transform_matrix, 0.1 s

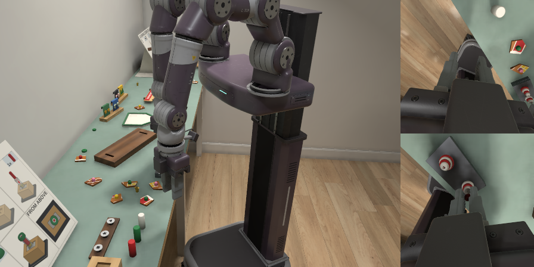R 326 -18 76, 0 0 -100, 55 -84 0, 11. L 412 284 123, 1 0 -100, 28 -96 0, 32. Base. Camera 655 983 678, -37 -81 -46, -91 42 1
right matrix: 0.838 0.546 -0.003 0.326 0.546 -0.838 0.000 -0.018 -0.002 -0.001 -1.000 0.076; gripper: 0.011
left matrix: 0.960 0.279 0.007 0.412 0.279 -0.960 0.002 0.284 0.007 0.000 -1.000 0.123; gripper: 0.032
base: 0.000 0.000 0.000

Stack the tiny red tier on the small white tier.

right matrix: 0.838 0.546 -0.002 0.325 0.546 -0.838 0.000 -0.018 -0.002 -0.001 -1.000 0.072; gripper: 0.000
left matrix: 0.960 0.279 0.007 0.412 0.279 -0.960 0.002 0.284 0.007 -0.001 -1.000 0.123
